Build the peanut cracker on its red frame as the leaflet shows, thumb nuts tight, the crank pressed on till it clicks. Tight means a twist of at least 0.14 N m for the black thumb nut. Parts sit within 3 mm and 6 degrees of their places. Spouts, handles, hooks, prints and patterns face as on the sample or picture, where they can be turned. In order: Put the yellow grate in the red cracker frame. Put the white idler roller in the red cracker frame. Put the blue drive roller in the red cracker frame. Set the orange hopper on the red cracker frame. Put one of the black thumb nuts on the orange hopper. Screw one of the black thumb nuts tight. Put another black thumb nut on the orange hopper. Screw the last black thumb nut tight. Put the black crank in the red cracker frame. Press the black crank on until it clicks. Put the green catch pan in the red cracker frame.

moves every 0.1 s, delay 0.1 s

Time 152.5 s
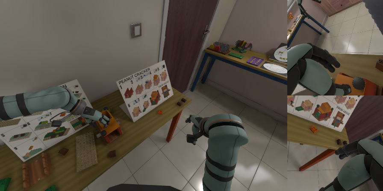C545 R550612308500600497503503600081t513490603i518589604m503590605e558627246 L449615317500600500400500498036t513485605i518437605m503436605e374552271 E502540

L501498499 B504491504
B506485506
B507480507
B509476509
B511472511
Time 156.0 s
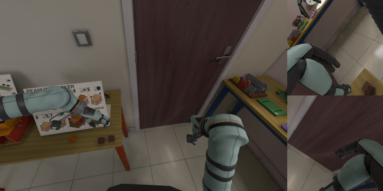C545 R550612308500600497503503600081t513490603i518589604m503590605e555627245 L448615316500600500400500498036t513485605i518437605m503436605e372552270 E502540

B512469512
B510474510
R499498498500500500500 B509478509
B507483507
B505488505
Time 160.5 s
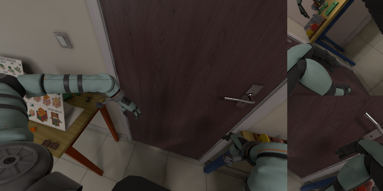C545 R580611277499600497548503588081t513490603i518589604m503590605e559627218 L494615330500600500410500543036t513485605i518437605m503436605e407552323 E529541

E570502
hold
hold
hold
hold
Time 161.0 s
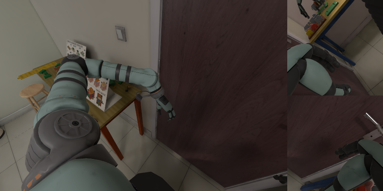C545 R590612256498600498568503573081t513490603i518589604m503590605e555627204 L519615329500600500423500564036t513485605i518437605m503436605e432552343 E543541

hold
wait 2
R501502499e485502511 L500502499e500508500
R501512499499500501500e479510515 L500510499e499523501
R500523500e490519507 L500518499e499534501
R501530501498500501500e499525500 L501522499e499537502
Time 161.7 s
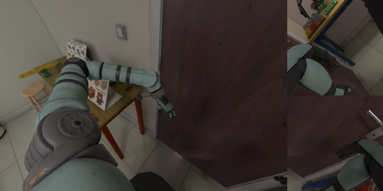C546 R589613255497600497568504573081t513490603i518589604m503590605e549627205 L518616328500600500423500564036t513485605i518437605m503436605e431556342 E543541

R502530500498500502500e501525500 L501520499500500500500e499533502
R502524499499500502500e497522506 L500514498e498527502
R500513499499500501500e497513507 L499506498e498519500
R499502499e499504503 L499499498e499509500
Re502499498
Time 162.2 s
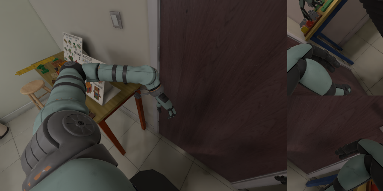C547 R586614252495600494567508573081t513490603i518589604m503590605e544626203 L514613324500600500423500563036t513485605i518437605m503436605e426558338 E543541

hold
hold
Li500499500m501499501
L498500503501498500500t500506500i500493500m501494501
L495500507501495500500t500512500i500488500m500489500
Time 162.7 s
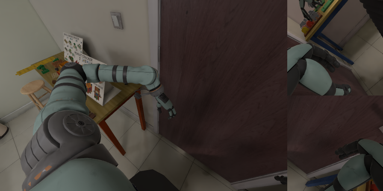C547 R586615252495600494568508573081t513490603i518589604m503590605e545626204 L514614324500600500422500563037t513485605i518436605m503435605e426559338 E543541

L491500513501490500500t500516500i500484500m500484500
L486502519502486501500t500513500i500488500
L484503524503484501500
L483503527503482501500
L483503527503482501500
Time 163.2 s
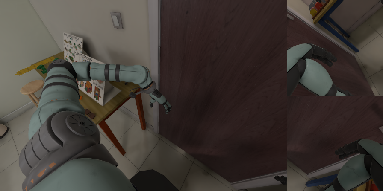C547 R586615252495600494567508573081t513490603i518589604m503590605e545626204 L507615337499600504408497540072t513503605i518419606m504419606e418552334 E543541

L483503527503482501500
L482503527503482501500
L482503527503482501500
L482503527503482502500
L482503528503481502500
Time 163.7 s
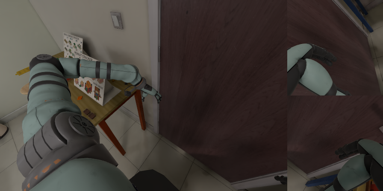C547 R586615252495600494567508573081t513490603i518589604m503590605e545626204 L498618351495600507401495509072t513503605i518418606m504418606e413547331 E543541

L483502528503481501500
L483502528503482501500
L482503528503482501500
L482503528503482501500
L482503528503482501500
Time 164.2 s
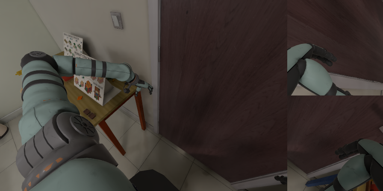C547 R586615252495600494567508573081t513490603i518589604m503590605e545626204 L488620367490599509404493474072t513503605i518418606m504418606e411543329 E543541

L482503528503482501500
L482503528503482502500
L482503528503482502500
L483502528503481501500
L482502528503481501500
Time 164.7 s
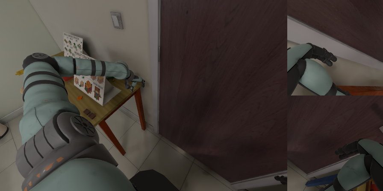C547 R586615252495600494567508573081t513490603i518589604m503590605e545626204 L477623385484598508421493439072t513503605i518418606m504418606e411545329 E543541

L483502528504482501500
L483503528504482502500
L483503528503482502500
L483502528503482501500
L483502528503482501500
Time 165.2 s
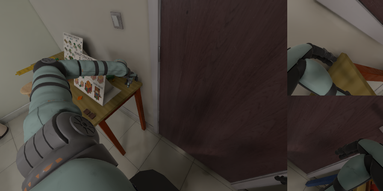C547 R586615252495600494567508573081t513490603i518589604m503590605e545626204 L468625400480598507444495418072t513503605i518418606m504418606e413550331 E543541

L483502527503482502500
L483502527503481502500
L483502527503482502500
L485502526503483501500
L487502523503485501500
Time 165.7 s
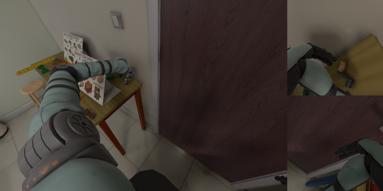C547 R586615252495600494567508573081t513490603i518589604m503590605e545626203 L458627415476597504475498403072t513503605i518418606m504418606e419558335 E543541

L490501516502489501500
L494500508502493501500
L498498503
hold
hold
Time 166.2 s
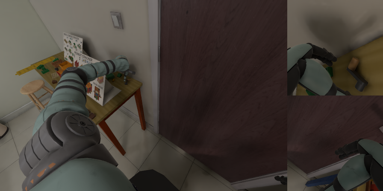C547 R586615252495600494567508573081t513490603i518589604m503590605e545626203 L454628422474597503490500400072t513503605i518418606m504418606e425563337 E543541

hold
hold
hold
L500497499
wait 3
L500502500
L501508502
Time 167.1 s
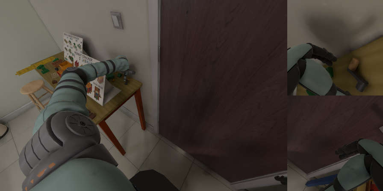C547 R586615252495600494567508573081t513490603i518589604m503590605e545626203 L454628422474597503490500400072t513503605i518418606m504418606e425563337 E543541

L502515504
L502521505
L500520504
L498516502500500500500
L497512500
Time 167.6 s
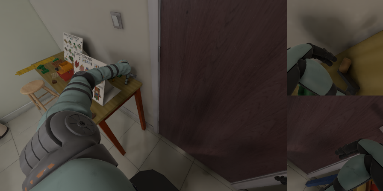C547 R586615252495600494567508573081t513490603i518589604m503590605e545626203 L454639425474597503490500400072t513503605i518418606m504418606e432571338 E543541

L497508499
hold
L500499499
hold
Lt500495500i500504500m500504500
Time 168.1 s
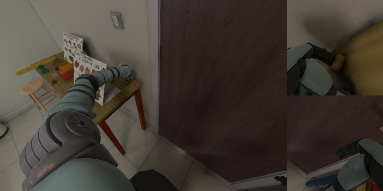C547 R586615252495600494567508573081t513490603i518589604m503590605e545626203 L453643425474597502490500400072t513503605i518418606m504418606e433573338 E543541

hold
Li500504500m500504500
Lt500496500i500504500m500505500
Lt500496500i500504500m500505500
Lt500496500i500504500m500505500
Lt500501500i500499500m500505500
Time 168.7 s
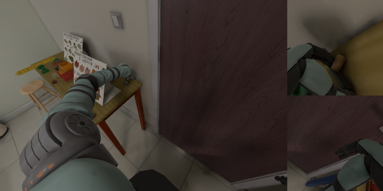C547 R586615252495600494567508573081t513490603i518589604m503590605e545626203 L453643425474597503490500400059t513497605i518425606m504426606e433573338 E543541

Lm500505500
Lt500497500i500502500m500500499
Lt500490500i500505500m500500499
Lt500485500i500508500m500502500
Lm500504500
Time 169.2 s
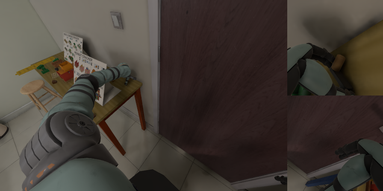C547 R586615252495600494567508573081t513490603i518589604m503590605e545626203 L453642425474597503490500400057t513496605i518426605m504427605e433573338 E543541

L500498498i500508500m500506500
Li500509500m500506499
hold
Lt501488499
hold
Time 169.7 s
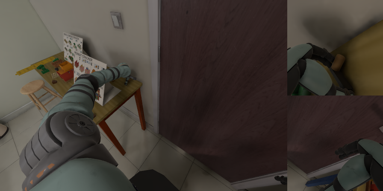C547 R586615252495600494567508573081t513490603i518589604m503590605e545626203 L453643425474597503490500400055t513495605i518427605m504428605e433573338 E543541

L500494498
L501488498
L505479493500501500500e491485501
L513469484
L519466474499505499500
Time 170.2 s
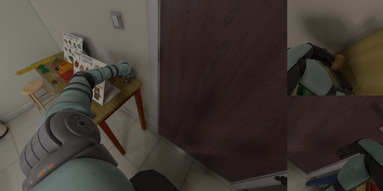C547 R586615252495600494567508573081t513490603i518589604m503590605e545626203 L456634422474597503489500401055t513495604i518427606m504428605e428567337 E543541

L525470465498510498500
L528475459497514497500
L530478457497516497500
L530478456497516497500
L530478456496516496500
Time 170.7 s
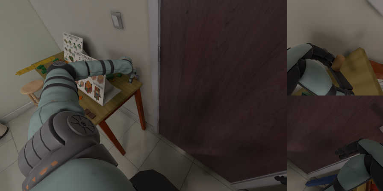C547 R586615252495600494568508573081t513490603i518589604m503590605e545626204 L470623404479598506467498405055t513495604i518427606m504428605e418556334 E543541

L530478456496516496500
L530479457497516497500
L530479457497516497500
L530478457497516496500
L530478457497516496500
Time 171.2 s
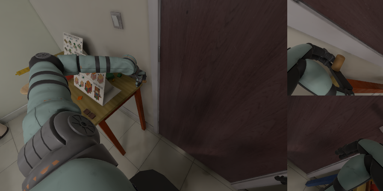C547 R586615252495600494568508573081t513490603i518589604m503590605e545626204 L486612381486599506441497419055t513495604i518427606m504428605e414545331 E543541

L530478457497516497500
L530478457496516497500
L530478457496516496500
L531479457497516496500
L531479457497516497500
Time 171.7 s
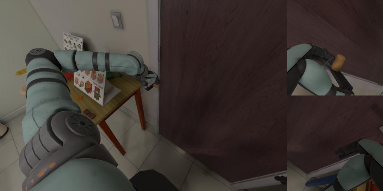C547 R586615252495600494568508573081t513490603i518589604m503590605e545626204 L504600356495600503418498443055t513495604i518427606m504428605e415542332 E543541

L528479459497515497500
L525481464497513497500
L519486473498511497500
L512490482499507498500
L507494489499504499500
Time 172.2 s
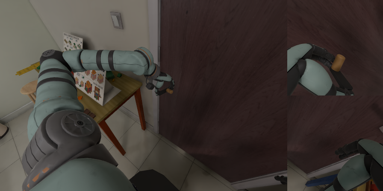C547 R586615252495600494568508573081t513490603i518589604m503590605e545626204 L515592341499600501408499461055t513495604i518427606m504428605e420545335 E543541

L503497495
hold
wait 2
B497504499
Lt502487500i499507500m500504500 B493511499
B488518498
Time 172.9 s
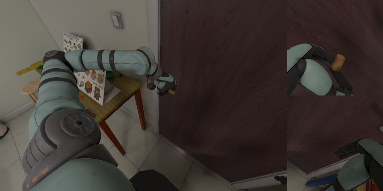C547 R586615252494600494567508573081t513490603i518589604m503590605e543626204 L516592339499600500407499463055t513495604i518427606m504428605e419546336 E543541

B482525497
B477532496
B473538496
B470543495
B467548494
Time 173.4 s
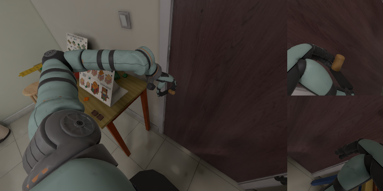C547 R586615252495600494567508573081t513490603i518589604m503590605e544626204 L516591339499600500407500463055t514495605i517427605m504428605e420546336 E543541

Lt499487500 B465552494
B463554494
B461556494
B461556493
B461556493
